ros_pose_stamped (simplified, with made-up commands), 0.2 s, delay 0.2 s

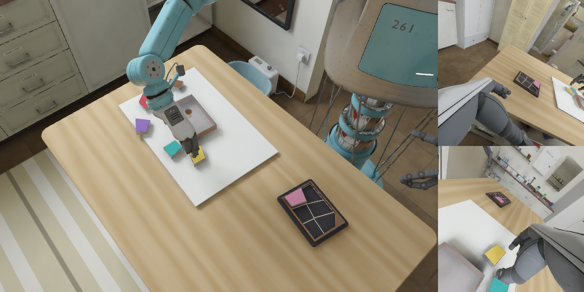R 423 -461 892, -5 4 -100, 59 80 1, 31, tips 15 15 125, 15 79 126, 6 43 74. L 308 70 939, -21 -85 -49, -93 2 36, 96, tips 15 12 123, 21 -106 124, 4 -106 125. Base. Camera 900 -203 1667, -53 -19 -82, -33 94 0
right_pose: {position: {x: 0.4233, y: -0.4606, z: 0.8922}, orientation: {x: -0.312, y: -0.950, z: -0.013, w: 0.029}}
right_gripper: {position: 0.0306}
right_thumb: {thumb_x: 0.0151, thumb_y: 0.0154, thumb_z: 0.1246}
right_index: {index_x: 0.0153, index_y: 0.0786, index_z: 0.1259}
right_middle: {middle_x: 0.0061, middle_y: 0.0434, middle_z: 0.0742}
left_pose: {position: {x: 0.3077, y: 0.0696, z: 0.9391}, orientation: {x: 0.663, y: -0.552, z: 0.219, w: 0.455}}
left_gripper: {position: 0.0960}
left_thumb: {thumb_x: 0.0151, thumb_y: 0.0119, thumb_z: 0.1231}
left_index: {index_x: 0.0212, index_y: -0.1056, index_z: 0.1243}
left_middle: {middle_x: 0.0041, middle_y: -0.1061, middle_z: 0.1253}
base: {forward: 0.0000, left: 0.0000, turn_left: 0.000}

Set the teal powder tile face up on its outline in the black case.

right_pose: {position: {x: 0.4173, y: -0.5042, z: 0.8815}, orientation: {x: -0.303, y: -0.953, z: -0.004, w: 0.000}}
right_gripper: {position: 0.0310}
right_thumb: {thumb_x: 0.0153, thumb_y: 0.0151, thumb_z: 0.1247}
right_index: {index_x: 0.0153, index_y: 0.0789, index_z: 0.1259}
right_middle: {middle_x: 0.0061, middle_y: 0.0434, middle_z: 0.0743}
left_pose: {position: {x: 0.3078, y: 0.0696, z: 0.9390}, orientation: {x: 0.663, y: -0.552, z: 0.219, w: 0.455}}
